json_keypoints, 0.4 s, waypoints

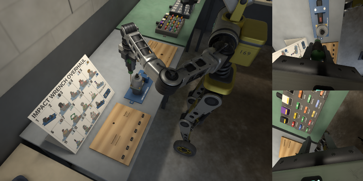R 329 -430 190, 0 0 -100, -77 -64 0, 46. L 437 319 247, 0 -1 -100, -95 32 0, 32. Base. Camera 126 927 911, 26 -56 -79, -91 -42 0
{"right": {"points": [328.7, -429.7, 310.4, 354.4, -409.2, 190.4, 303.8, -451.1, 190.4]}, "left": {"points": [437.2, 319.6, 367.3, 412.5, 327.2, 247.3, 461.6, 310.6, 247.3]}, "base": [0.0, 0.0, 0.000]}

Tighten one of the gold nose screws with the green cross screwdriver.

{"right": {"points": [328.6, -429.8, 310.1, 354.2, -409.2, 190.1, 303.6, -451.2, 190.1]}, "left": {"points": [437.1, 319.5, 363.2, 427.6, 322.6, 243.2, 446.2, 315.2, 243.2]}, "base": [0.0, -0.1, 0.000]}
